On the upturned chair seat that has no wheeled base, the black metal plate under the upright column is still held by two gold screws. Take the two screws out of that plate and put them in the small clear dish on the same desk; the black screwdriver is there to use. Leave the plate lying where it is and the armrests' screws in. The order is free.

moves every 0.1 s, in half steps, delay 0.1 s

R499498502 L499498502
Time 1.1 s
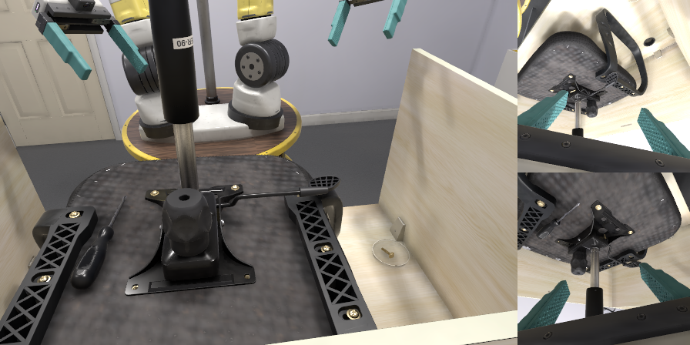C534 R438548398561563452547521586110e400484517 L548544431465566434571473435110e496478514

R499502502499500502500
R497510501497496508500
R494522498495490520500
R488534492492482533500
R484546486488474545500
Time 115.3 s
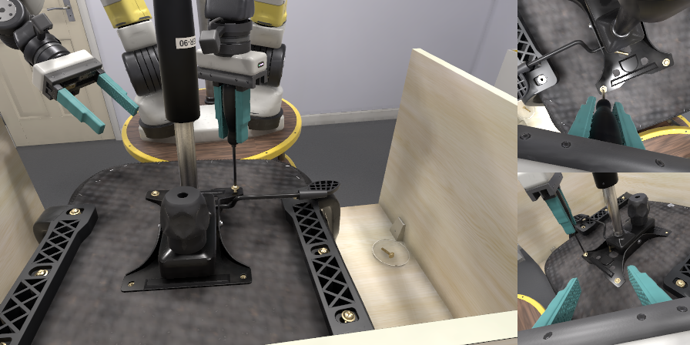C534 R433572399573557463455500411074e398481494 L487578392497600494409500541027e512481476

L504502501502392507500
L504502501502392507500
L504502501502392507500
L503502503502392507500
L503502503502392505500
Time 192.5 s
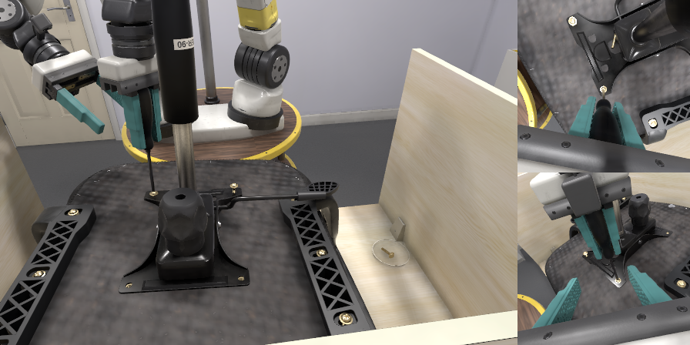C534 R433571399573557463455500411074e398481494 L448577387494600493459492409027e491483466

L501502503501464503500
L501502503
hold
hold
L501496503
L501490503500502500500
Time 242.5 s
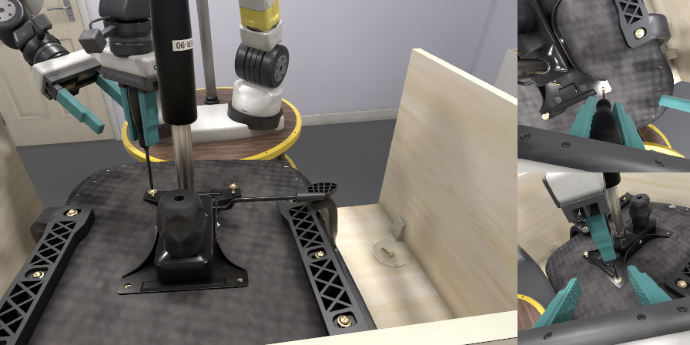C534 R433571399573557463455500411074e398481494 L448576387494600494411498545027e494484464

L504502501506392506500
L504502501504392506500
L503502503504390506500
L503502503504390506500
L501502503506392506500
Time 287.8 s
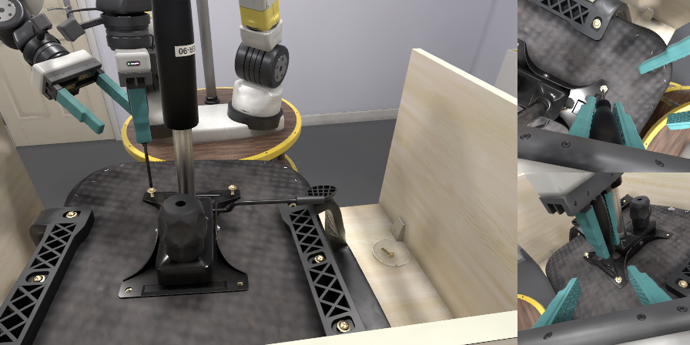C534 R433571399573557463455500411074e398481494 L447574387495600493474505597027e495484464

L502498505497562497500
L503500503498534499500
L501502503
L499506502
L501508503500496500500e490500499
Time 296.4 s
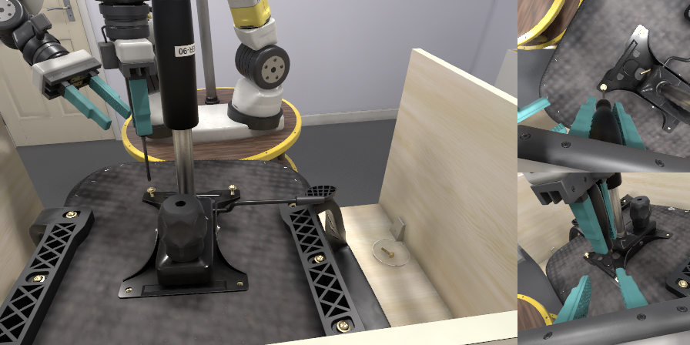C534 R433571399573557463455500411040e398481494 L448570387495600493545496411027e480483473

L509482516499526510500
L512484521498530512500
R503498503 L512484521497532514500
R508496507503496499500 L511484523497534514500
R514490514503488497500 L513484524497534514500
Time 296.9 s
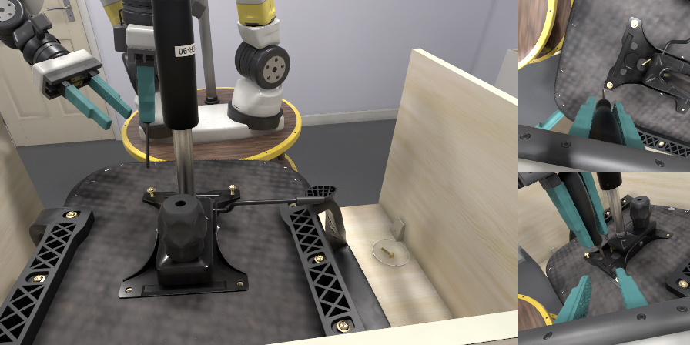C534 R433571399574557463455501411040e398481494 L450566392483598494521497402027e490480477

R523484519505482493500 L513486522497532514500
R529480525506478489500 L514488520497532514500
R534476529507472486500 L512488521495532515500
R535474532507470486500 L510488520494532517500
R532476528507472486500 L513490517492532516500
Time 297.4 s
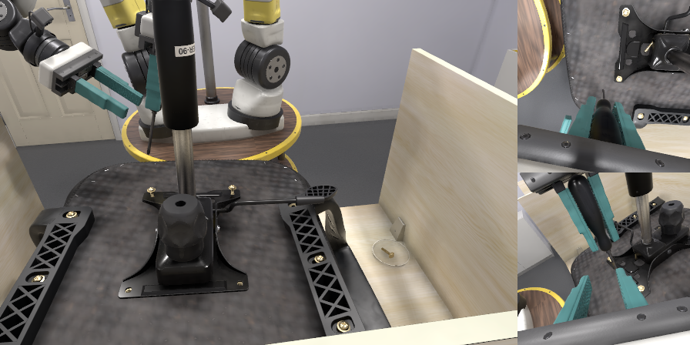C534 R440567405584551482474509404040e400480488 L453562397469595497490494401027e499479481

R527478525507476487500 L513492517492530516500
R520484520505482491500 L513492517492530516500
R516488516502488494500 L513492517490530516500
R507494509501494496500 L513494517490530518500
L512494515490530518500
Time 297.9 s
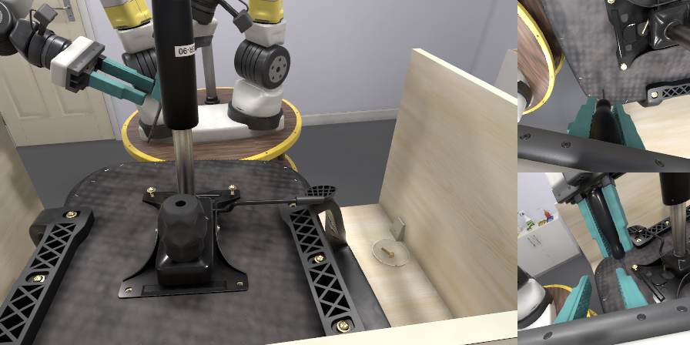C534 R446562410590544500492515401040e404480479 L456561401454589501464482408027e506479484

L512496513487530519500
L512498515485528518500
R501498503 L511498512485526518500
L511500512485528518500
L511500510485528518500
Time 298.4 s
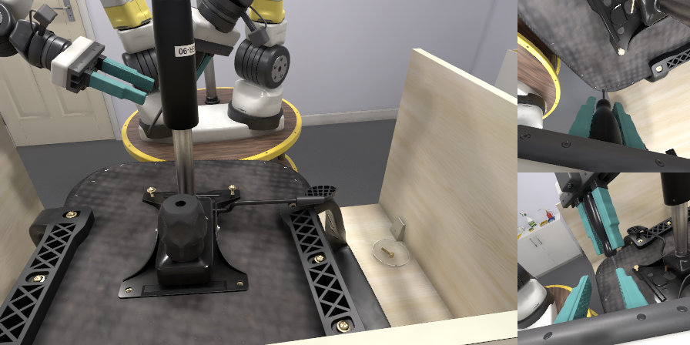C534 R446562410590544500493515401040e404480478 L459560404440580504446463424027e510479485

L511502510483526519500
L509502510483524519500
L509502510481524519500
L509502510481524519500
L507504509479524518500
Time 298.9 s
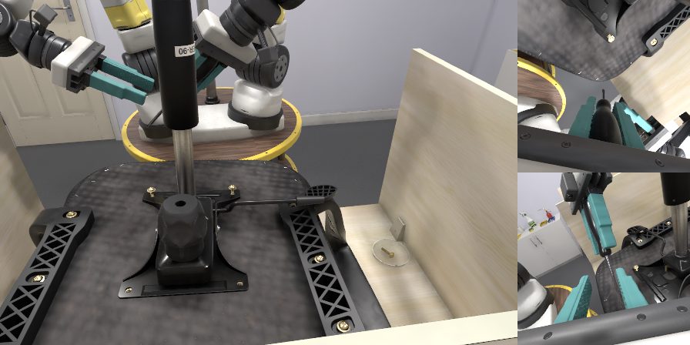C534 R446562410590544500493515401040e404480478 L462561406428569507439442446027e511479482

L507506509479524518500
L507506509479522518500
L508504507479522518500
L506504506477520517500
L506506506479518518500
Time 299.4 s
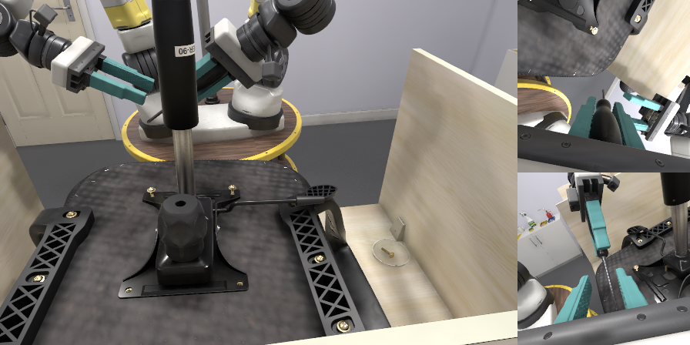C534 R446562410590544500493515401040e404480478 L464563407419558511442423473027e511480477

L506506508482516515500
L504502506486512510500
L502500505491510507500
hold
hold
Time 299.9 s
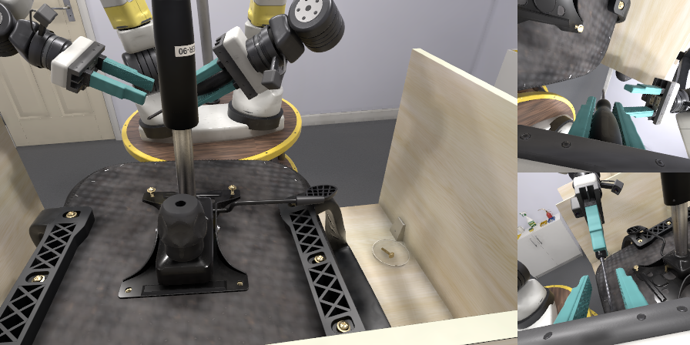C534 R446562410590544500493515401040e404480478 L464564408414550514449415490027e510482471

hold
R511504504 L501498503498500499500
R523510502
R535516502
R544520503501500503500
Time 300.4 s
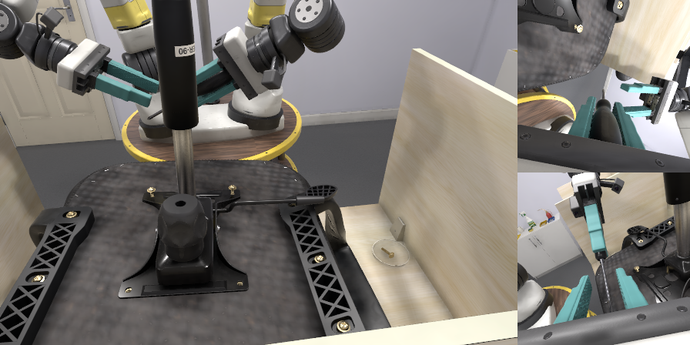C534 R449564410590544500492515401040e405480478 L465564408415550514449415491027e510482472

R542520502
R535518502
R527512501
R518508502
hold
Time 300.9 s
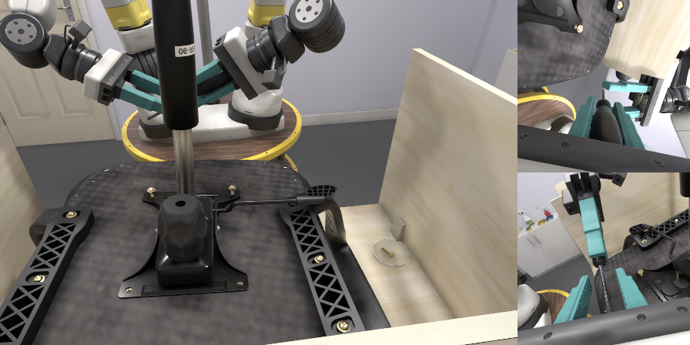C534 R459569410589545500493516402040e407480475 L465564408415550514449415491027e510482472

hold
hold
R501498503500500500460
hold
hold
R499500502
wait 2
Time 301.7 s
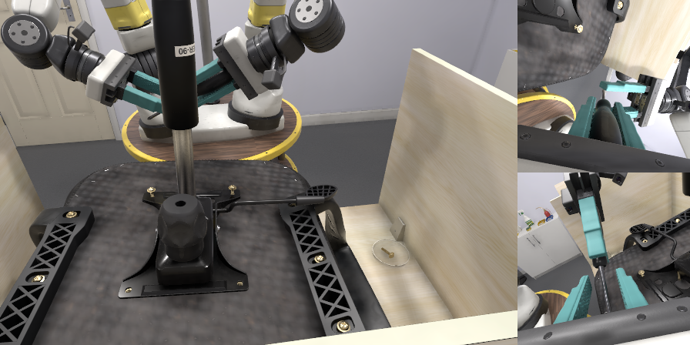C534 R460569410589545500492516402040e407480475 L465564408415550514449415491027e510482472

hold
hold
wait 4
L499500502500500500519
hold
hold
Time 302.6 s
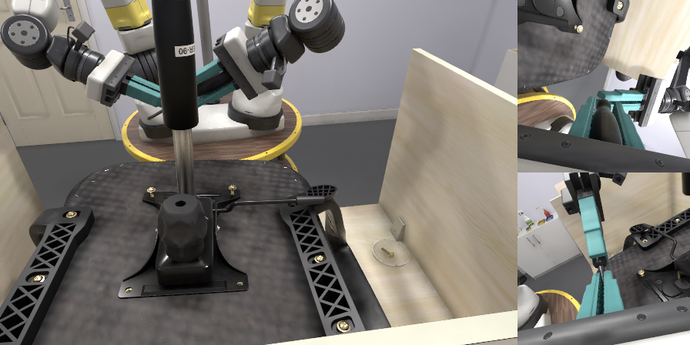C534 R459569410589545500492516402005e407480475 L465564408414550514449415491027e510482472

hold
hold
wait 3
L508494501
L523486500e497500497
L544474496
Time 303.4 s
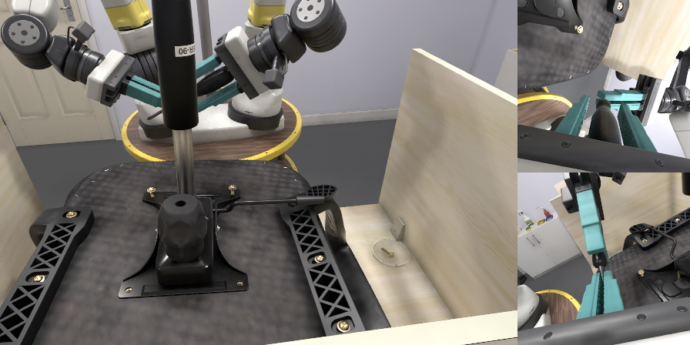C534 R459569410589545500492516402005e407480475 L466563408415550514449415491046e511482472

L560464494
L575458491
L584454490499500497500
L580468495493498491500
L563492503486496480500
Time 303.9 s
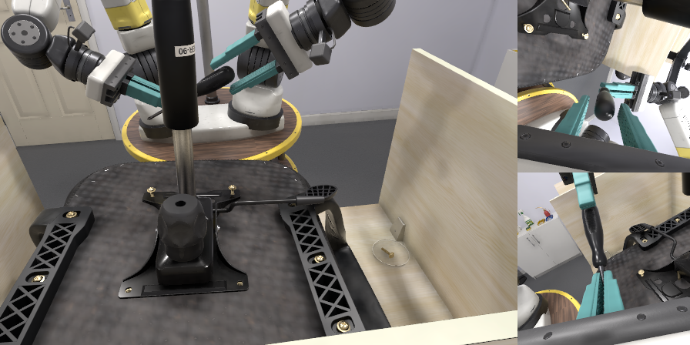C534 R460569410589545500492516402005e407480475 L485553405416552513447416491046e513482472

L539514510480494474500
L519530513478492471500
R494498498500504500500 L508538513478492471500
R486498491499510502500 L504542514480494472500
R476496483502520501500 L499546515481496470500
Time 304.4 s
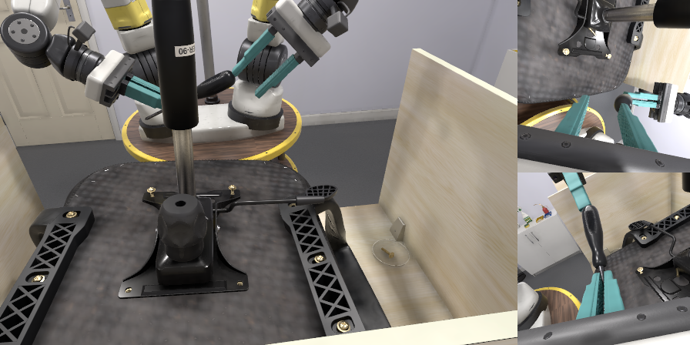C534 R458570410588548500492515402005e407479475 L493559407430571495429430502046e518479488

R465498473504528501500 L494546511479496469500
R454504473504528508500 L496542501479494469500
R449506469505532510500 L497540497479492469500
R446506468504534512500 L493540491478492471500
R443504469504534512500 L490542486478492471500
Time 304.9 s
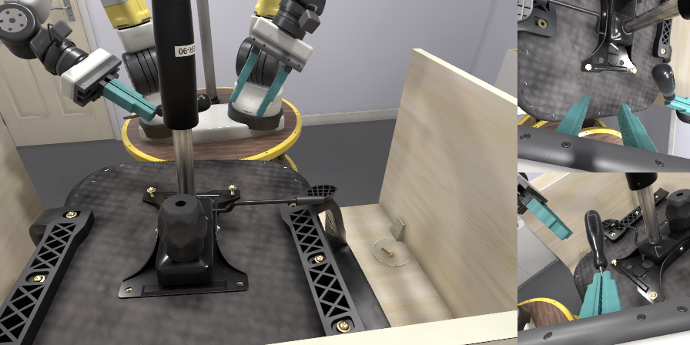C534 R447571402582553479465518408001e402480483 L492571407453585477412453508046e522480503

R448506467504534512500 L490544480478492471500
R454508467504532512500 L488542474478494471500
R461508465505532510500 L487542472478494471500
R468510463504532512500 L485542471478492471500
R476512466504532512500 L486538474480492474500
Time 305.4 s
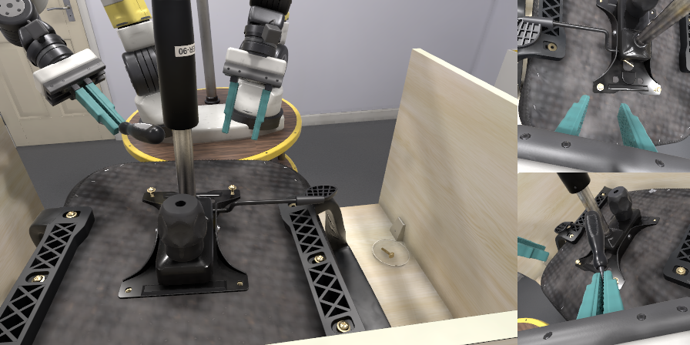C534 R435573392565564458436516425005e399480492 L489583400478588458402480509046e520479505

R484510467503530510500 L488530479482494479500
R491510467503530510500 L489524483485496482500
R496512464504530512500 L491518488488496485500
R501514462504532512500 L494512492491496490500
R506516460504534512500 L498506495
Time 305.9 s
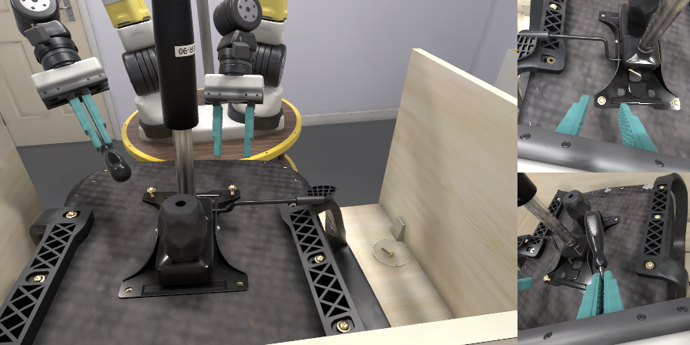C534 R431577381543572446416511447005e400480493 L485590395496584445400499506046e514478496

R510516461504532512500
R509512467503526510500
R507508475502522507500
R505506480502520507500
R506506483502518505500 L501498503
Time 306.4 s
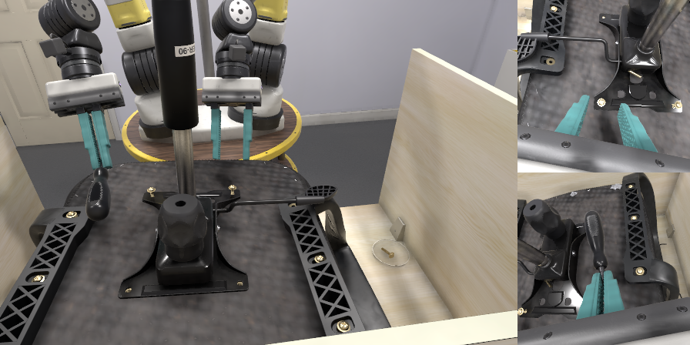C534 R433582371519577440404503472005e408479484 L485591394497583444400500505046e514478495

R506506483501518504500
R506506483501516504500
R506506483502514505500
R504508482502516505500
R504518478500520506500
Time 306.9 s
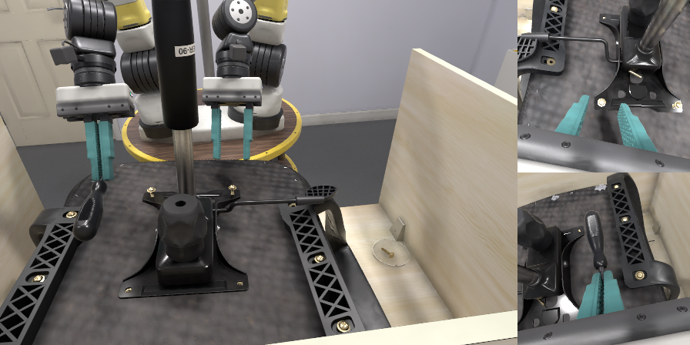C534 R435584367508580440401499485005e410479478 L485591394497583444400500505046e514478495

R503528473500522506500
R502536477500516506500e497514437
R498544489
R497540497498502499500
R501526503
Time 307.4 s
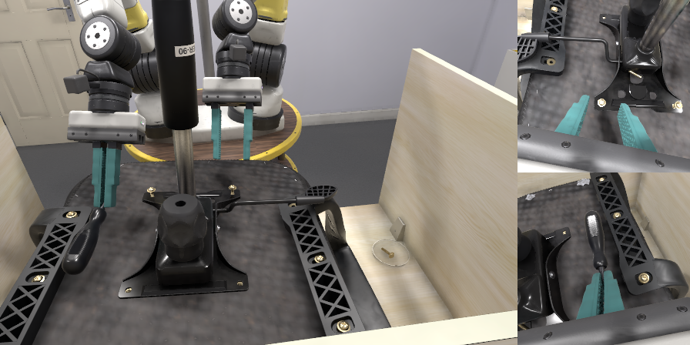C534 R435594361497580440400495498005e409481464 L485591394497583444400500505046e514478495

R499514502
hold
hold
hold
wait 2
R499500502
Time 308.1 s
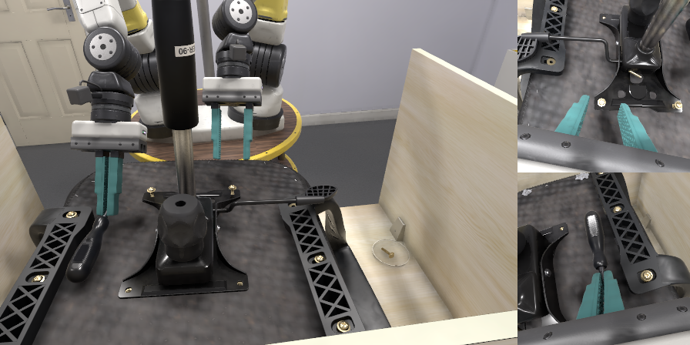C534 R435597361497580440400495498005e409482460 L485591394497583444400500505046e514478495

R498504499
R499508497
R499508496
R499506496
R499506497
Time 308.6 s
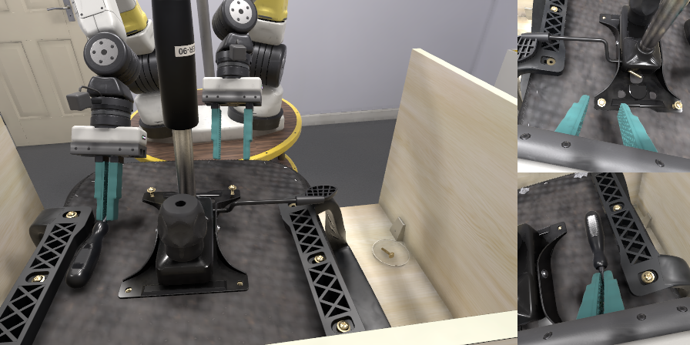C534 R435599360497580440400495498005e409483458 L485591394497583444400500505046e514478495

R500508500
R500510500
R499512502
R499498504502500501500
hold
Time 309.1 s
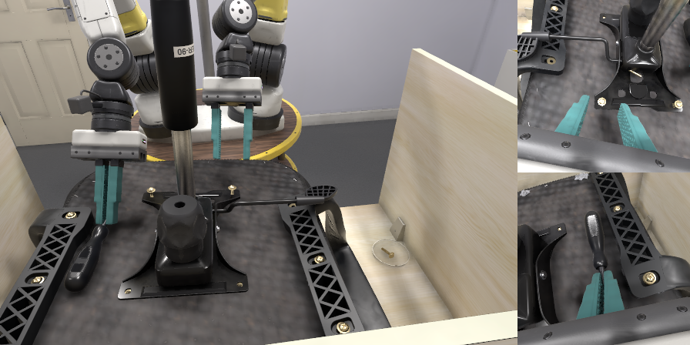C534 R435600359497579438400495498005e409484457 L485591394497583444400500505046e514478495

hold
hold
hold
hold
R499502502
R499506502496500499500
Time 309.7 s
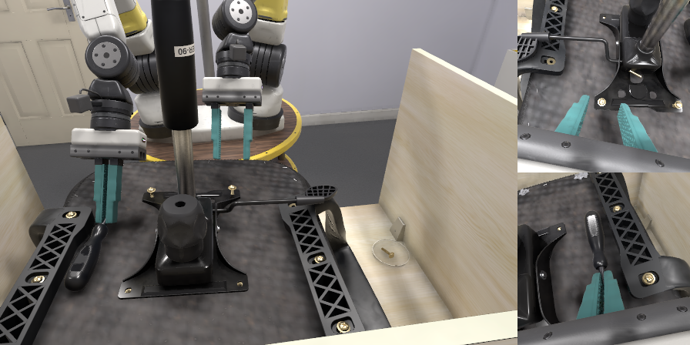C534 R435600359497579439400495498005e409483457 L485591394497583444400500505046e514478495

R499508502494500500500
R499508502494500500500
R500506500494500500500
R500504500496500501500
hold
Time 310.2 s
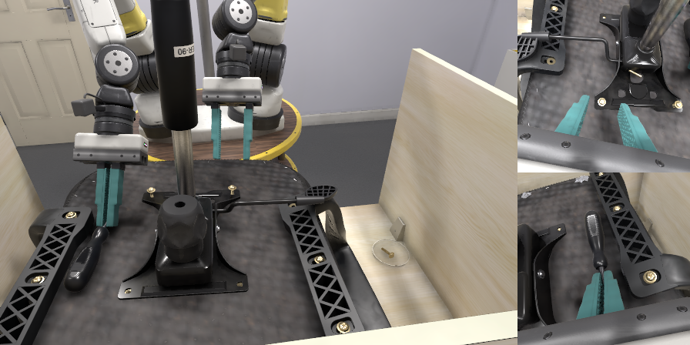C534 R434602359497575434400495499005e409484455 L485591394497583444400500505046e514478495

hold
R501500504500500500523 L499500502500500500484
L500506500
L499512497
R499500502 L500520494
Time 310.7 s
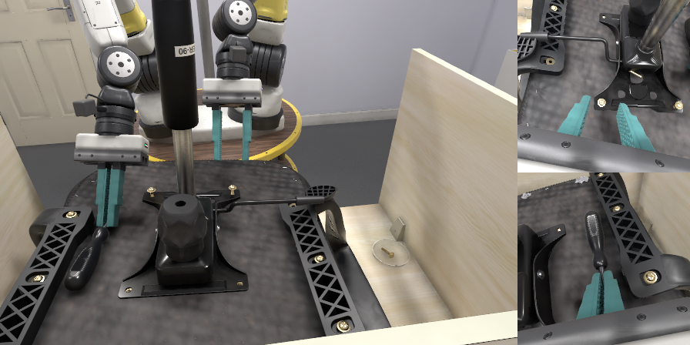C534 R434602359497575434400495499005e409484455 L485592394497583444400500505032e514478494

L499526491
L499530491
R501496503 L497532490
R501488503 L500530489
R501478503 L500528489
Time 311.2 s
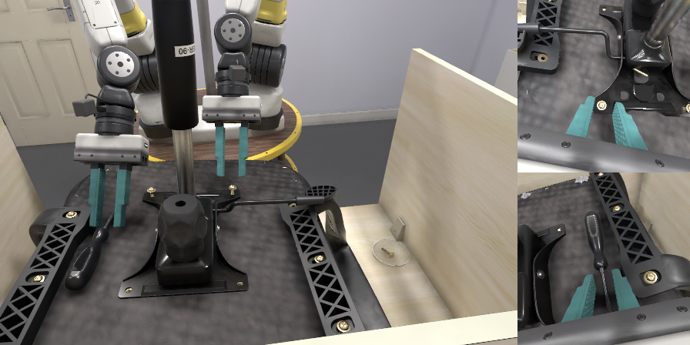C534 R435601359497575434400495499028e409484455 L484600391497583444400500505030e512479485

R501464504 L498522493
R502452507 L499514496
R500438511 L501508496
R499426515 L501506498
R491422525 L500504500
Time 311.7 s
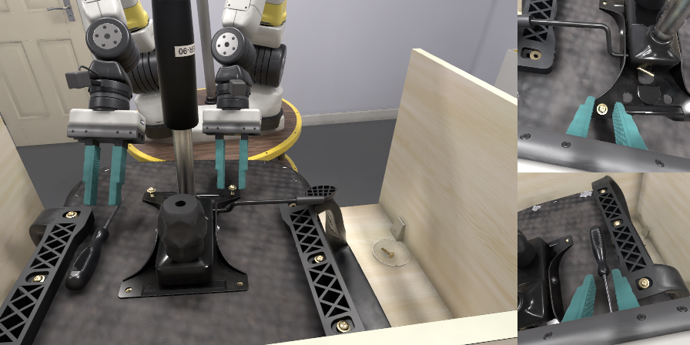C534 R435589360497575434400495499028e410481465 L484605389497583444400500505030e511480478

R483424536
R478430543
R478434545
R480440544
R484448539
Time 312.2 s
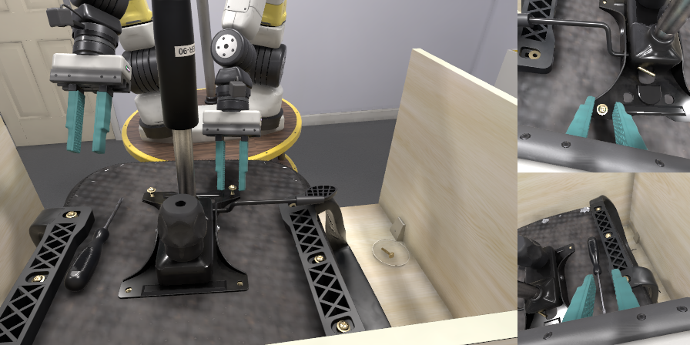C534 R430569370497575434400495499028e411478489 L484605388497583444400500505030e510480477

R487462529
R489474519
R494486511
hold
hold
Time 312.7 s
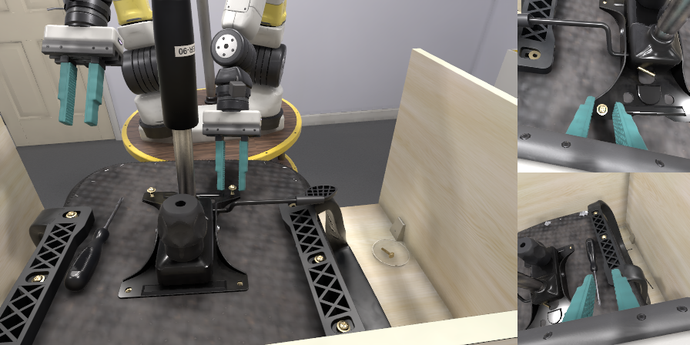C534 R427562376497575434400495499028e410479501 L484605388497583444400500505030e510480477

L501498503500500500470
hold
hold
L499500502
hold
hold
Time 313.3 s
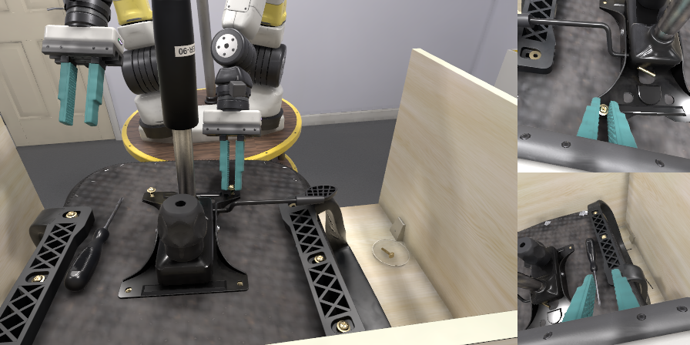C534 R427562376497575434400495499028e410479501 L485605388497583444400500505014e510480477

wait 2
L501492503
L501482503
L503466503
L507456505
L530450511503496499500
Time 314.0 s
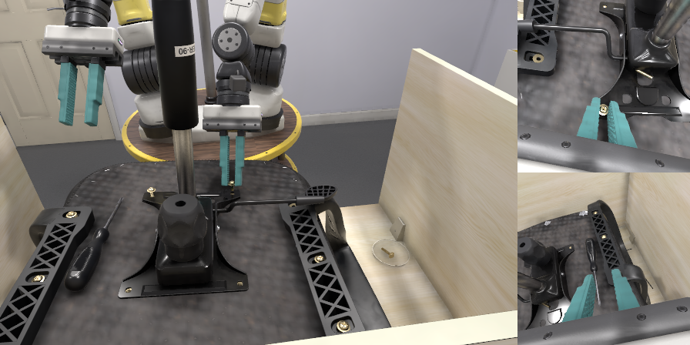C534 R427562375497575434400495499028e410479500 L485601389497583444400500505014e511479481

L557450518505490498500
L580460524510486497500
L594470527512484496500
L601476527512484496500
L601478527511482493500
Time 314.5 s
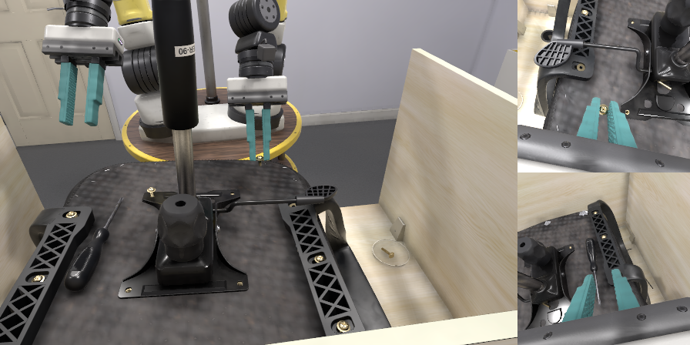C534 R427562376497575434400495499028e410479500 L502590393504586449400502496014e515478496

L603478528511482493500
L603482528513482494500
L604490529513482494500
L604498529513482494500
L604506529510482495500
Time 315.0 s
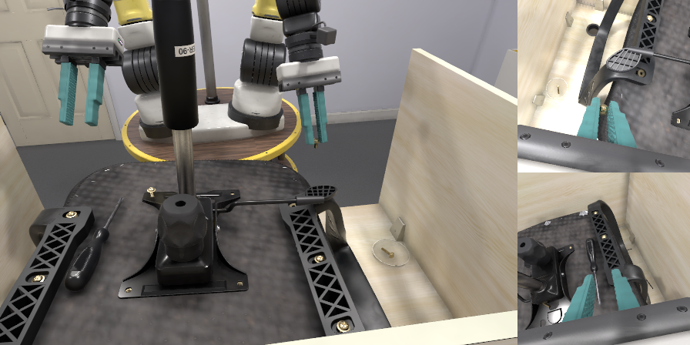C534 R427562375497575434400495499028e410479500 L530585400515591461402507480014e517479503

L603512528510482495500
L603520528511482493500
L598528524511484493500
L583550517510486495500
L568570507506490496500
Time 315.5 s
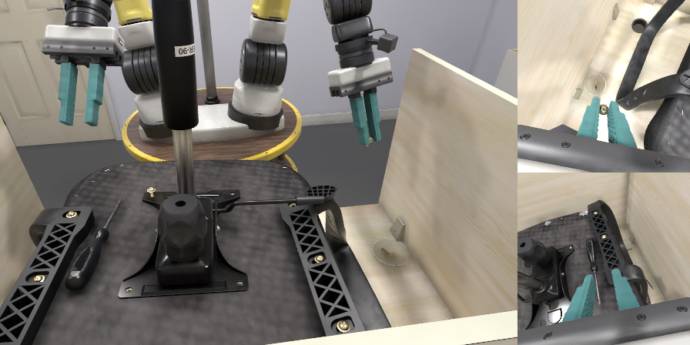C534 R427562375497575434400495499028e410479500 L558590407524593474407514466014e519479496

L545586499503494497500
L524596492
L514600486
L510600484
L507600486
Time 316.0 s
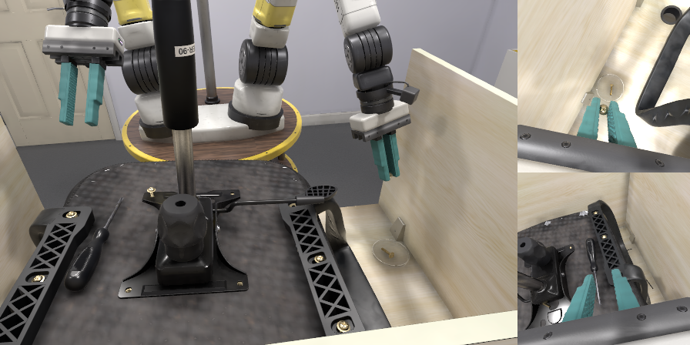C534 R427562375497575434400495499028e410479501 L570614406527594479409517461014e525484473

L503598484
L502590484
L501578485
L501558490
L502538494
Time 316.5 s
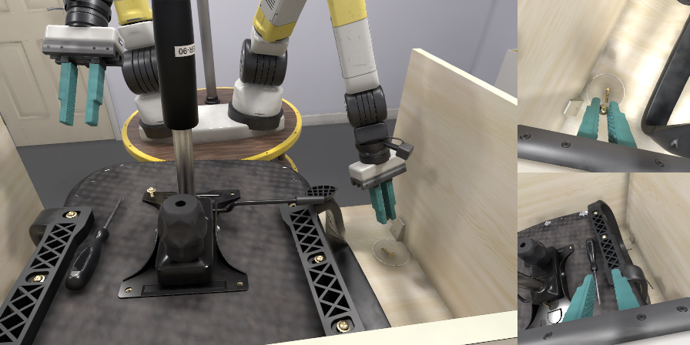C534 R427562375497575434400495499028e410479501 L571640401527594478409517462014e525497445

L499516497
L497504501
hold
hold
L496506499498500506500
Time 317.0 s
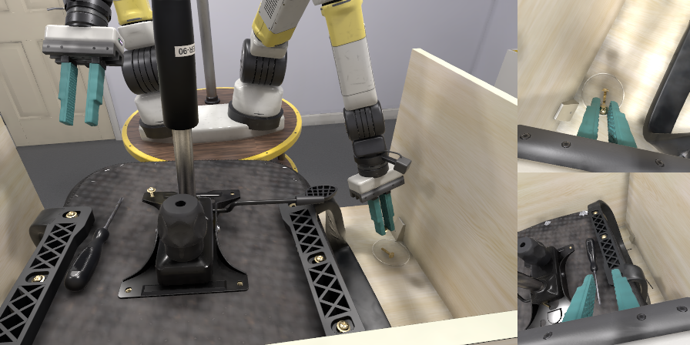C534 R427562376497575434400495499028e410479501 L571645400527594478409517462014e524501439

L493514495496502511500
L491524490492504516500
L490528486491504518500
L491530488492504516500
L492530493493502513500
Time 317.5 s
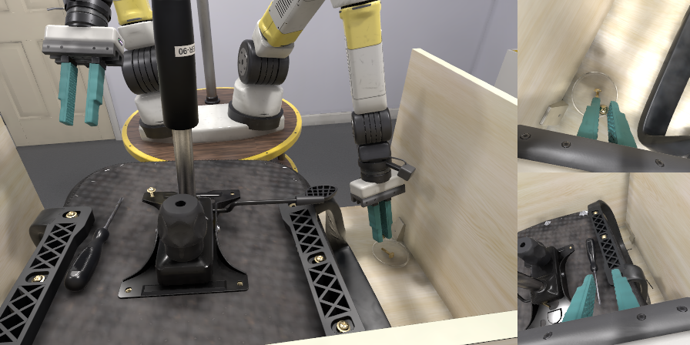C534 R427562375497575434400495499028e410479501 L569650398517595474407506463014e537504443

L494526498
L497520501
L499514502500502500500
L499510502
hold
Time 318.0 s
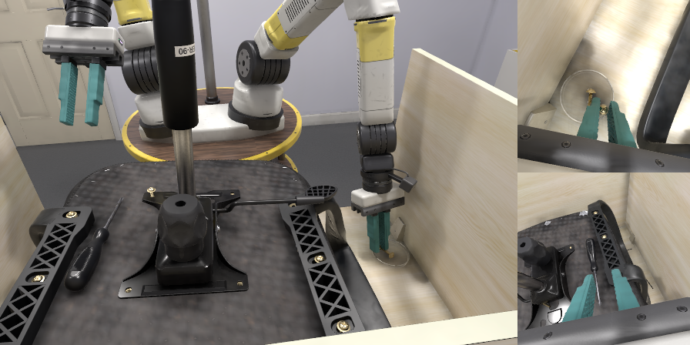C534 R427562375497575434400495499028e410479501 L569657397511595471407500464014e545509442

hold
hold
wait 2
L497498501
hold
hold
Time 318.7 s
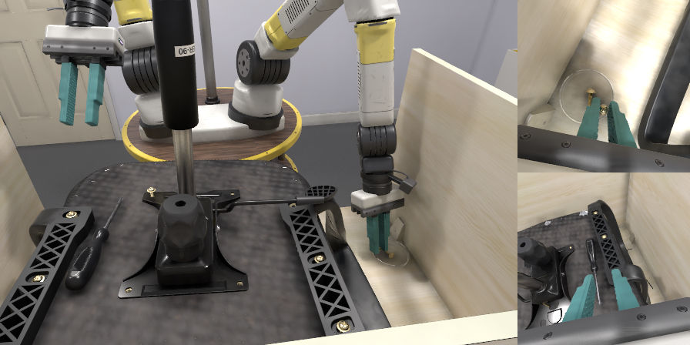C534 R427562376497575434400495499028e410479501 L568657397511595471407500464014e545510441

hold
L499498502500500500510
L499498502500500500507
hold
hold
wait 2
